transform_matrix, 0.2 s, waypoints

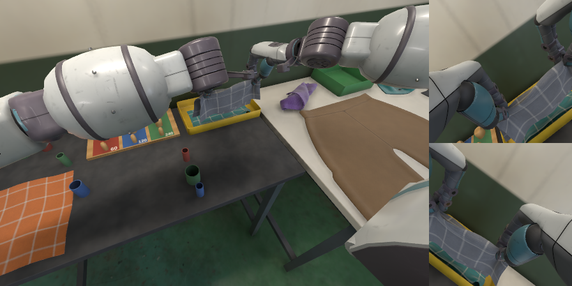R 654 -463 192, 34 0 -94, 94 0 34, 0, tips 18 51 153, 27 65 155, 5 65 155. L 688 -291 188, 31 -13 -94, -88 33 -34, 0, tips 24 -45 153, 29 -63 155, 7 -54 151. Head -32 49. Camera 219 -41 530, 56 -35 -75, -52 -85 0
right matrix: 0.003 0.940 0.341 0.654 1.000 -0.002 -0.003 -0.463 -0.002 0.341 -0.940 0.192; gripper: 0.000; thumb: 0.018 0.051 0.153; index: 0.027 0.065 0.155; middle: 0.005 0.065 0.155
left matrix: -0.356 -0.882 0.309 0.688 -0.934 0.332 -0.130 -0.291 0.012 -0.335 -0.942 0.188; gripper: 0.000; thumb: 0.024 -0.045 0.153; index: 0.029 -0.063 0.155; middle: 0.007 -0.054 0.151
head: -0.550 0.849

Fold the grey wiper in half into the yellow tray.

right matrix: 0.002 0.941 0.339 0.636 1.000 -0.001 -0.001 -0.460 -0.001 0.339 -0.941 0.189; thumb: 0.025 0.083 0.140; index: 0.029 0.046 0.146; middle: 0.007 0.053 0.149
left matrix: -0.356 -0.882 0.308 0.670 -0.934 0.333 -0.128 -0.288 0.010 -0.333 -0.943 0.186; thumb: 0.025 -0.074 0.141; index: 0.028 -0.041 0.145; middle: 0.007 -0.051 0.149
